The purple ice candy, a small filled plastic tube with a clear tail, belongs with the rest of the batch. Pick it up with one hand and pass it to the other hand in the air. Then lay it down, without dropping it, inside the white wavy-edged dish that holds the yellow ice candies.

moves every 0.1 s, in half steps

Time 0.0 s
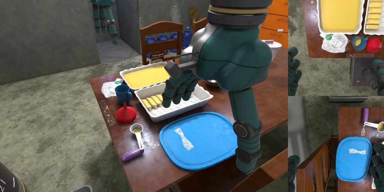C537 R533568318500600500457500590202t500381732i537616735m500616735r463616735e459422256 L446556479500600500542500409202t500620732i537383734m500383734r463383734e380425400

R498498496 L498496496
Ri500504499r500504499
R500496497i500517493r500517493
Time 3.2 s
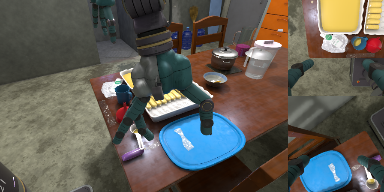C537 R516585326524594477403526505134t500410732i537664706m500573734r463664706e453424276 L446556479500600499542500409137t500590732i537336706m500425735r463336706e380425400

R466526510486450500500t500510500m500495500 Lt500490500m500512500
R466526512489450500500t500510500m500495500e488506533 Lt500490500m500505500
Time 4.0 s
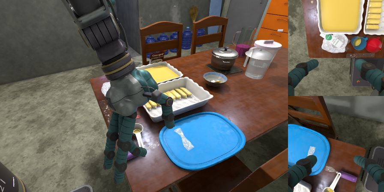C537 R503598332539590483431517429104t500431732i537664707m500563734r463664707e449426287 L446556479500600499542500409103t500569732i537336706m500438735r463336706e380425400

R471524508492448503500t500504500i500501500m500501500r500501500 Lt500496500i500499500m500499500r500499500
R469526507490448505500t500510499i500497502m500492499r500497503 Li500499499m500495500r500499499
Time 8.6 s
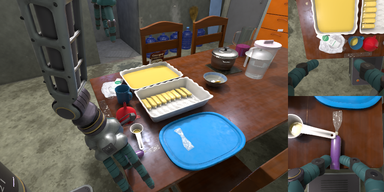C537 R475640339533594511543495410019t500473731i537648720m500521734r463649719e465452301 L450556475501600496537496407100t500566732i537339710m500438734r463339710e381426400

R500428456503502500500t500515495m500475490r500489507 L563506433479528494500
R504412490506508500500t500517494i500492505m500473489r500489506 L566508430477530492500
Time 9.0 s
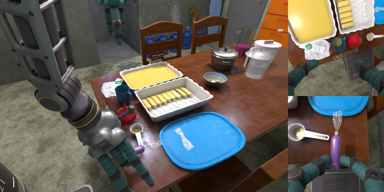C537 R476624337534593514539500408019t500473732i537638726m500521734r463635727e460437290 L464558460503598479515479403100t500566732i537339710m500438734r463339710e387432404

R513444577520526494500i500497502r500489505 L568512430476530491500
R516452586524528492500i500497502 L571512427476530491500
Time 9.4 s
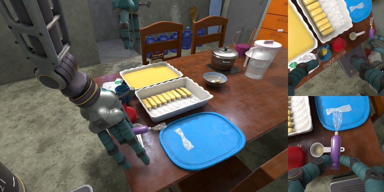C537 R480613355543588520519513403019t500473732i537635728m500521734r463624732e456435292 L479560445502592462491462408100t500566732i537339710m500438734r463339710e397444409

R513452586528528491500 L568510427476530491500
R513454586527526489500e501518523 L567512426476528491500
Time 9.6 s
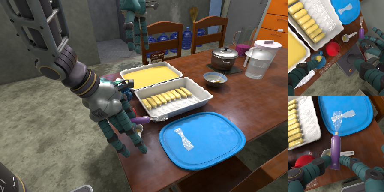C537 R481608364547585524509522403019t500473732i537634728m500521734r463624732e455435294 L487561437499589454480455413100t500566732i537339710m500438734r463339710e403451410

R516456586527526489500i500497501e500522530 L567516426476528491500
R513456586528526491500 L564522423477528492500
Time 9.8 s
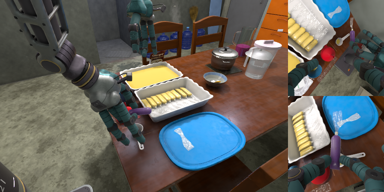C537 R483604374553581526500530405019t500473732i537634728m500521734r463624732e454437297 L494563430496585447469448420100t500566732i537339710m500438734r463339710e410460411

R513454586528526491500i500495502 L557528422479524494500
R511454585527526489500i500495502 L537544422484516493500
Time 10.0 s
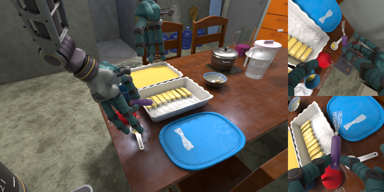C537 R485599383558577528491540409019t500473732i537631730m500521734r463624732e453438301 L500566422492580441460443428100t500566732i537339710m500438734r463339710e417469410

R513456583525526491500i500495502 L517554429490510496500
R508462570522522491500i500495502 L502550442
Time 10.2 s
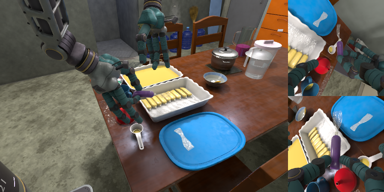C537 R486595393563573528482548414019t500473732i537628731m500521734r463624732e450440305 L502572414490578438456441432100t500566732i537339710m500438734r463339710e419472409

R507470551517516491500 L497540459
R502482524 L495518479
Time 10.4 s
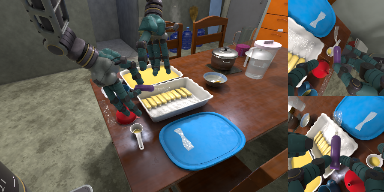C537 R487592399566570527478553419019t500473732i537625732m500521734r463624732e448442309 L502577409490578438456440433100t500566732i537339710m500438734r463339710e419472409

R502490504506500497500
R501496496 L500494497
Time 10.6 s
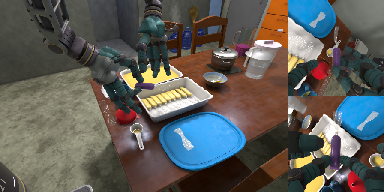C537 R487591400567569528477555419019t500473732i537625732m500521734r463624732e448442310 L502578409491578438456441433100t500566732i537339710m500438734r463339710e419471409

R501498496501498499500t500515495m500475490
Rt500513495i500499500m500478491r500499501
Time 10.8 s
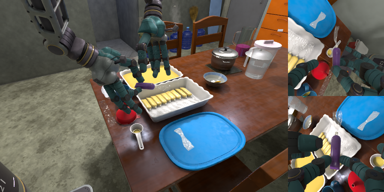C537 R488591400567568529478555420020t500473732i537625732m500521734r463624732e448442310 L502578409491578438456441432100t500566732i537339710m500438734r463339710e419471409

Rt500508497i500498501m500486495r500498501
R497496497t500507497m500487495r500499501 L497502494t500497500i500496497m500503500r500496497
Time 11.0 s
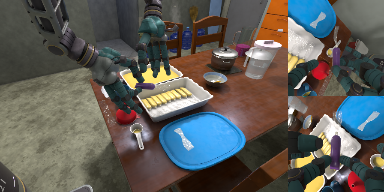C537 R488591400567568529478555420020t500473732i537624732m500521735r463623732e448442310 L502578409491578438456441432100t500566732i537339710m500438734r463339710e419471409

L497520480t500491500m500509500
Ri500501500r500501500 L495538465t500488500m500512500
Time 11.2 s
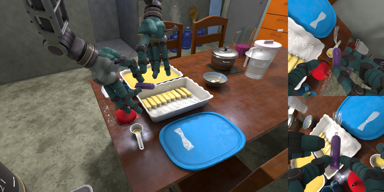C537 R488591400567568529478555420021t500472732i537623733m500521735r463623733e448442310 L502580408491578438456441432095t500563732i537337708m500440734r463337708e419471409

L494546459t500488500m500512500
L495540465t500488500m500512500
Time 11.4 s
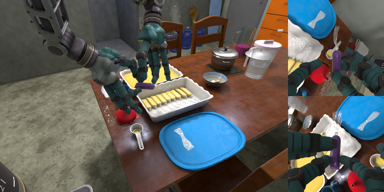C537 R488591400567568529478555420021t500472732i537624733m500521735r463624733e448442310 L502586403491578438456440433079t500556732i537336707m500448734r463336707e419471409

L495528473t500488500m500512500
L495514482t500488500m500512500
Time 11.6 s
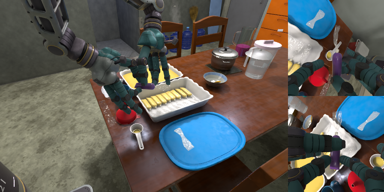C537 R488591400567568529478555420021t500472732i537624733m500521735r463624733e448442310 L501589400491577437456440433066t500549732i537336707m500455734r463336707e420471409

L497504492t500487500m500512500
Lt500487500m500512500
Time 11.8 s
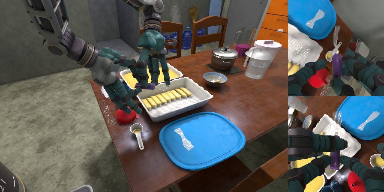C537 R488591400567568529478555420021t500472732i537624733m500521735r463624733e448442310 L501590400491578438456441432051t500542732i537336707m500463735r463336707e419471409

Lt500487500m500512500
Lt500487500m500512500
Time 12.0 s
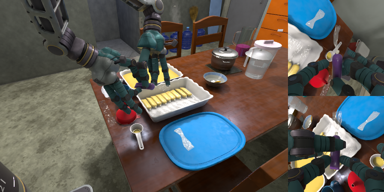C537 R488591400567568529478555420021t500472732i537624733m500521735r463624733e448442310 L501590400491578438456441432036t500534732i537336707m500470735r463336707e419471409

Lt500487500m500512500
Lt500499499m500501499
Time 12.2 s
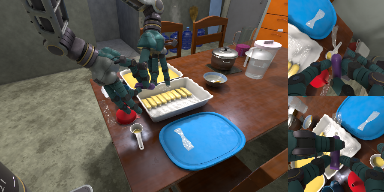C537 R488591400567568529478555420021t500472732i537624733m500521735r463624733e448442310 L501590400491578438456441432025t500528733i537336707m500476735r463336707e419471409

L500496497t500496497i500504504m500506496r500504504
Lt500490495i500510508m500517492r500510508
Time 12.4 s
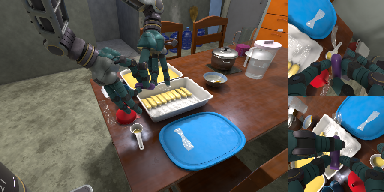C537 R488591400567568529478555420021t500472732i537624733m500521735r463624733e448442310 L501590400491578438456441432025t500529732i537336707m500476734r463336707e419471409

Lt500484493i500510508m500524490r500510508
R498496496 Li500510508m500522491r500510508
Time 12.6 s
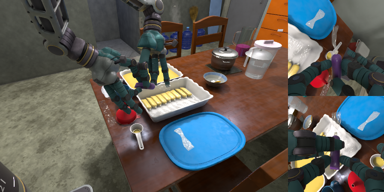C537 R488591400567568529478555420021t500472731i537624733m500521735r463624733e448442310 L501590400491578438456441432022t500528731i537345714m500478733r463345714e419471409

Lt500483494i500510507m500523491r500510507
Rt500508498m500488496 Li500510507r500510507
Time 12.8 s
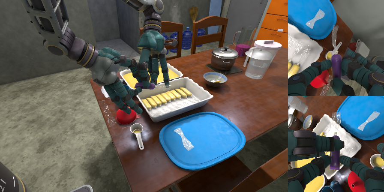C537 R488591400567568529478555420021t500472732i537624733m500521735r463624733e448442310 L501590400491578438456441432022t500527731i537349717m500478733r463349717e419471409

Rt500504499m500494498 Lt500484494i500511507r500511507
Rt500499500m500501500 Li500511507r500511507
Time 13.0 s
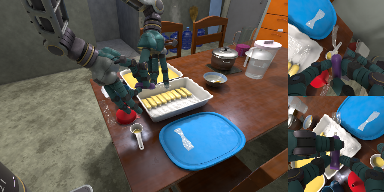C537 R488591400567568529478555420021t500472732i537624733m500521735r463624733e448442310 L501590400491578438456441432022t500527731i537356722m500478733r463356722e419471409

R496494496 Li500511506r500511506
Rt500498500m500502500 Li500511506r500511506
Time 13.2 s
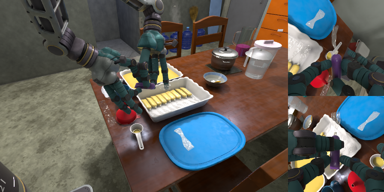C537 R488591400567568529478555420023t500470732i537624733m500522735r463624733e448442310 L501590400491578438456441432022t500527731i537363726m500478733r463363726e419471409

R487484493t500498500m500502500 Li500510505r500510505
R473468485t500497500m500504500 Li500509504r500509505
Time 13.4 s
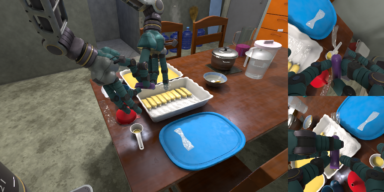C537 R487590400567568529478555420025t500469732i537624733m500523735r463624733e447441309 L501590400491578438456441432022t500527731i537369729m500478733r463369729e419471409

R454450479t500491500i500518490m500511500r500518490
R440436471t500486500i500522488m500516500r500525486
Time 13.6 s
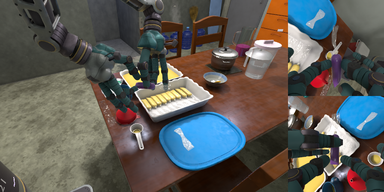C537 R482585398567568529479556420031t500467732i537627731m500527735r463627731e445437307 L501590400491578438456441432022t500527731i537374731m500478733r463374732e419471409

R432428470t500489500i500522487r500531481e471454470 L500498500504506496500
R430426470t500495500i500521486r500523484 L505504510510516490500
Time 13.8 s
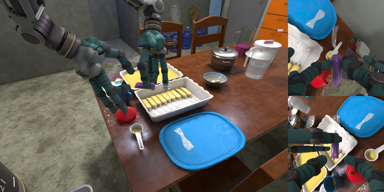C537 R475578395567568530479556420051t500458732i537644722m500537735r463648719e441431303 L501591400491578438455442433022t500527731i537375731m500478733r463375732e420471408

R441438472i500518486r500515489 L511510518515528484500
R453448478i500514489r500508493 L514516524521538481500
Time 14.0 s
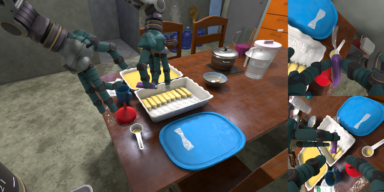C537 R468571392567568530479556420054t500457732i537657713m500540735r463660711e438426299 L502592402490582443445448435022t500527731i537375731m500478733r463375732e421471407

R470468485 L515518525523542481500
R487486493 L514518526525544479500
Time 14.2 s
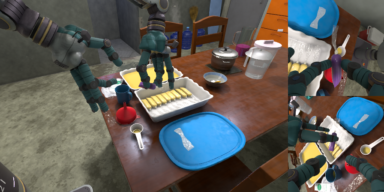C537 R464567390567568529479556420055t500457732i537663707m500540735r463661710e435423297 L504595406488586451431457441022t500527731i537375731m500478733r463375732e422471405

R497496497i500501499r500504496 L514520529526544478500
L512518528526542478500
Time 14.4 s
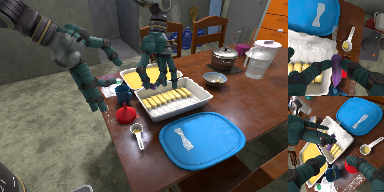C537 R464567390567568529478555420055t500457732i537664707m500540735r463660710e435423297 L505598410488591461419468451022t500527731i537375731m500478733r463375732e423469404

L511516527526542478500
Rr500505495 L512516528526542478500
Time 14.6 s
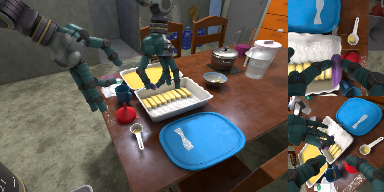C537 R464567390567568529478555420055t500457732i537664707m500540735r463660710e435423298 L507600413490595470410478462022t500527731i537375731m500478733r463375732e423466402

L512518528526544478500
Rr500506495 L511520529526544478500
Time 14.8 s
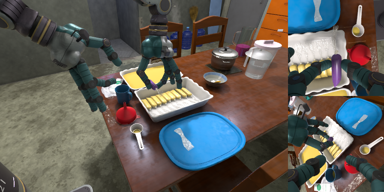C537 R464567390567568529478555420055t500457732i537664707m500540735r463660710e435423298 L508603417493598480404488476022t500527731i537375731m500478733r463375732e422463401

L511530532526542478500
Rr500504496 L513546536526542478500
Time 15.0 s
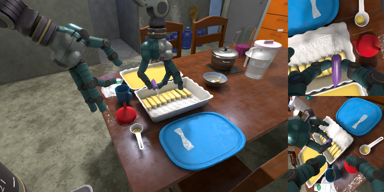C537 R464567390567568529478555420055t500457732i537664707m500540735r463664707e435423298 L510607421499599489400498492022t500527731i537375731m500478733r463375732e420460401

Rr500500499 L514568538521534481500
Rr500499501 L514590538512520487500
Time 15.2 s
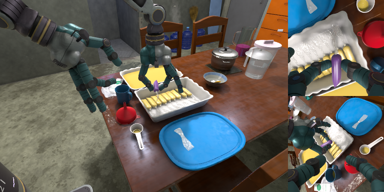C537 R464567390567568529478555420055t500457732i537664707m500540735r463664706e435423298 L512614425505600496400505506022t500527731i537375731m500478733r463375732e421462401

L510594531507508493500
L509580522504502496500
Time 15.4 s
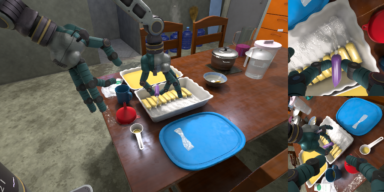C537 R464567390567568529478555420055t500457732i537664707m500540735r463665706e435423298 L513625429506600498401506510022t500527731i537375731m500478733r463375733e423469404

L505548513
L500516503
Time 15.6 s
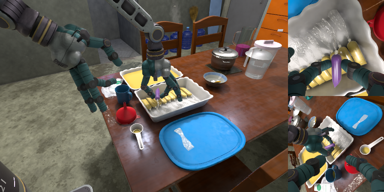C537 R464567390567568529478555420055t500457732i537664707m500540735r463664707e435423298 L514631431506600498401507510022t500527731i537375731m500478733r463375733e425474405

hold
hold
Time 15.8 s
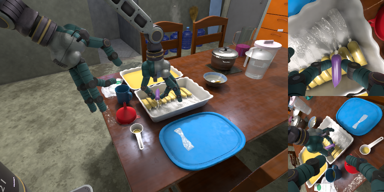C537 R464567390567568529478555420055t500457732i537664707m500540735r463664707e435423298 L514631431507600499401507510022t500527731i537375731m500478733r463375732e425474405

hold
hold
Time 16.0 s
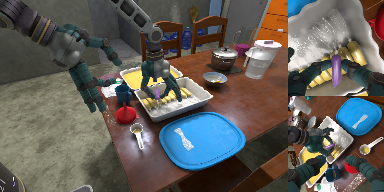C537 R464567390567568529478555420055t500457732i537664707m500540735r463664707e435423298 L514631431508600499401508510022t500527731i537375731m500478733r463375732e425473404

Le500514508
Le496516513
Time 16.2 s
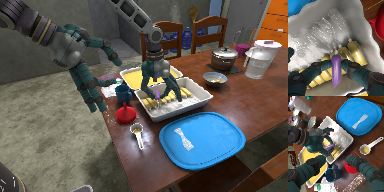C537 R464567390567568529478555420055t500457732i537664707m500540735r463664707e435423298 L514632431507600499401508510022t500527731i537375731m500478733r463375732e424474405

Le492518517
Le489520520
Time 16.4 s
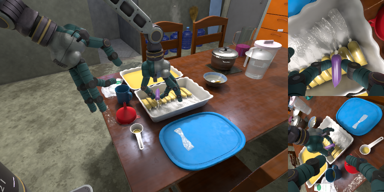C537 R464567390567568529478555420055t500457732i537664707m500540735r463664707e435423298 L514632431507600499401507510022t500527731i537375731m500478733r463375733e423475406

L500498497e492520517
L500502494e499520510
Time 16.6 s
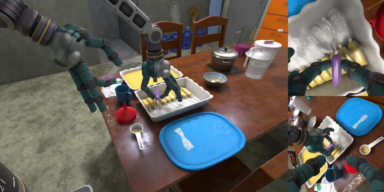C537 R464567390567568529478555420055t500457732i537664707m500540735r463664707e435423298 L514632431508600499401508510022t500527731i537375731m500478733r463375732e422476408

L501506493e507518501
R500496497 L503506491e508518500
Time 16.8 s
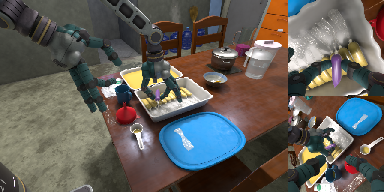C537 R464567390567568529478555420055t500457732i537664707m500540735r463664707e435423298 L514633430507600499401507510022t500527731i537375731m500478733r463375733e422477408

L503504491501500501500e507516498
L500504492
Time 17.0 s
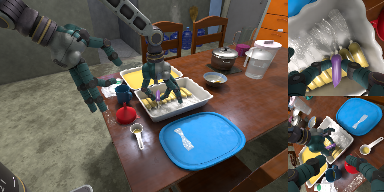C537 R464567390567568529478555420055t500457732i537664707m500540735r463664707e435423298 L515634430507600499401507510022t500527731i537375731m500478733r463375733e423478408

L500506492
L498508496
